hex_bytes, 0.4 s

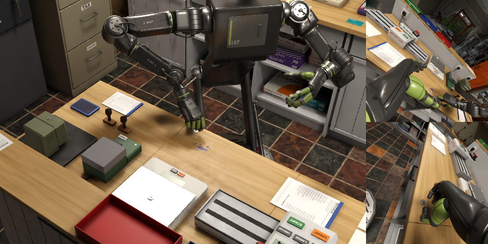R 52 1309 1497, 0 100 1, 63 0 -78, 14, tips 17 26 107, 17 68 108, 6 43 74, -10 40 66, -22 39 59. L 378 1044 1414, -95 28 11, 5 -21 98, 96, tips 15 12 123, 21 -106 124, 4 -106 125, -13 -107 122, -28 -104 102. Camera 1327, 0 65 76, 100 0 0

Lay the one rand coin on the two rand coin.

8228338658008007FFD93800800800800800800800800800800800800800800800803809805801800800000800800800800800800800800800800800800800800800
